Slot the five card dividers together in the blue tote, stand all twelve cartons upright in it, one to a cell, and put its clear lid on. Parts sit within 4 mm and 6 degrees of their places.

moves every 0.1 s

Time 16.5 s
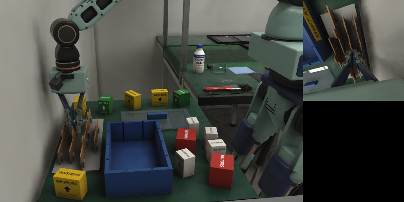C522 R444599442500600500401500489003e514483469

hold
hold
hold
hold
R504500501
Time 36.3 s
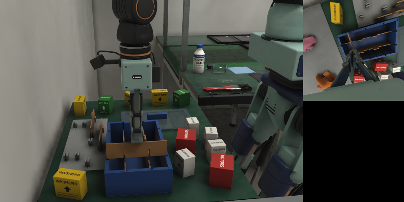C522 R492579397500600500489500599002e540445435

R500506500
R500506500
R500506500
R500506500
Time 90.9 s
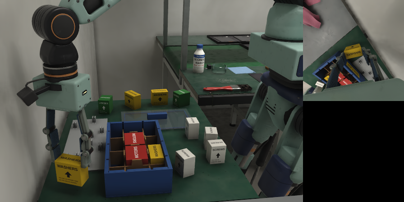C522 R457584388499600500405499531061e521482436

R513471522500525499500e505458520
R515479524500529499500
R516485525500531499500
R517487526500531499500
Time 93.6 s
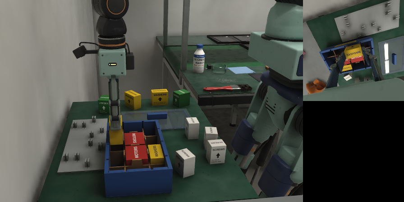C522 R477579421500600500489500599061e532447451

R500505500
R500506500
R500506500
R500506501
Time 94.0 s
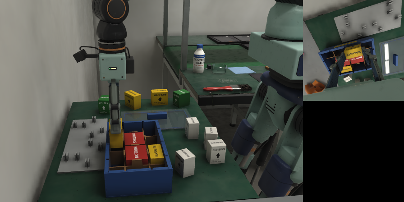C522 R477582421500600500489500599061e531448450

R500505501
R500505500
R500505500
hold
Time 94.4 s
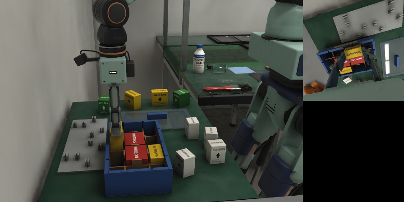C522 R478584421500600500489500599061e530450450

hold
hold
R500508500
R500516500
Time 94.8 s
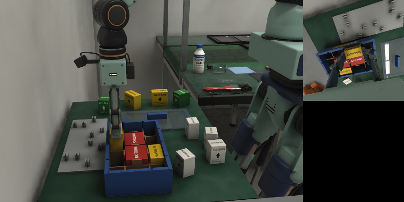C522 R478586421500600500489500599061e530451450

R501520500
R500517500
R500512500
R500506499500500500510
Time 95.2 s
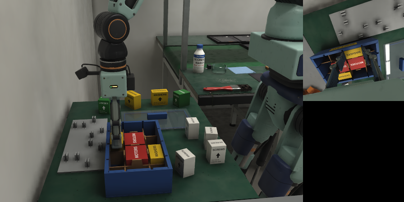C522 R478593421500600501489499599061e527455448

hold
R500500500
hold
hold
hold
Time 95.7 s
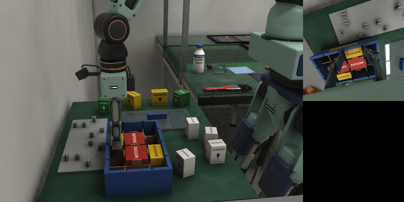C522 R478593421500600501489499599071e527456448

R499490506
R497480514500501500500
R494480529500502500500
R491487542500503499495
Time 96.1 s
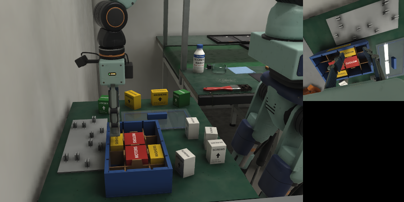C522 R476586430500600501491499600071e529451453

R489492549500504500500
R489495549500505500500e499497532
R489496550500505500500
R489497550500505500500
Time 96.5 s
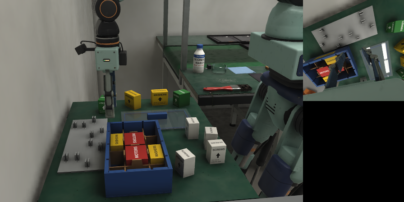C522 R470584451500600500497500600066e528450466

R489497550500505500500
R489497550500505500500
R489497550500505500500
R489497549500506500500
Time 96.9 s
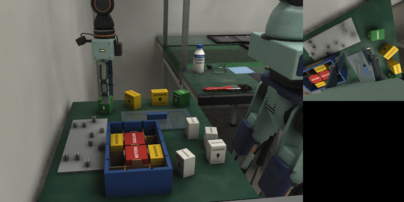C522 R465583473500600500505500600066e528451478

R490497550500506500500
R490498549501505500500
R490502546501503500500
R491507540
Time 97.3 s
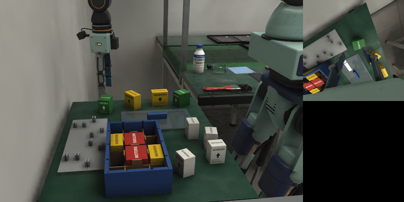C522 R461582491501600500511500599066e527455488

R494512527500501501500
R497515514
R499512504
R499507500
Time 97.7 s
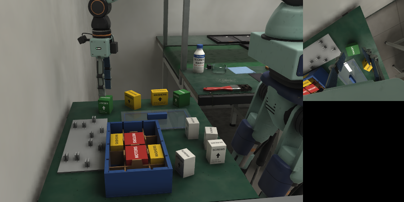C522 R459588499500600500512500599066e525460492

hold
R500501500
hold
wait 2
R500509499
